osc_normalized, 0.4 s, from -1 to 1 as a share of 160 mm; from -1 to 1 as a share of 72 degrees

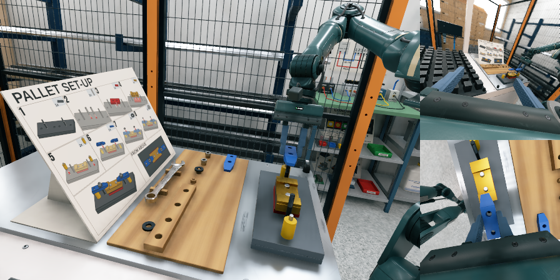R 268 -360 121, 20 22 -95, 75 -67 0, 30. L 439 278 287, 31 -95 -7, -95 -31 3, 110. Base. Camera 751 78 376, -46 -81 -37, -88 46 8

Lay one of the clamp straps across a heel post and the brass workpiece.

[0.016, 0.017, -0.036, 0.000, 0.001, 0.011, 0.62, 0.000, 0.000, 0.000, 0.000, 0.000, 0.000, -1.00, 0.000, 0.000, 0.000]
